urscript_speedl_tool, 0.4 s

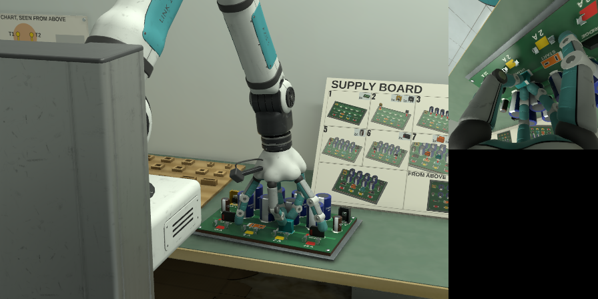R 116 562 1347, 11 99 1, 42 -5 91, 14, tips 0 -13 144, 90 -29 145, 8 14 145, -7 14 146, -89 -29 145. Base. Camera 607, 0 30 96, 100 1 0

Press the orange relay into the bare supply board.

speedl(in_tool([0.119, 0.061, -0.129, -0.01, 0.04, -0.02]), a=5)
rq_move(230)
set_thumb([0.000, -0.008, 0.005])
set_index([0.032, -0.009, -0.017])
set_middle([0.006, 0.003, 0.003])
set_ring([-0.006, 0.003, 0.003])
set_little([-0.035, -0.010, -0.020])
set_base([0.000, 0.000, 0.000])
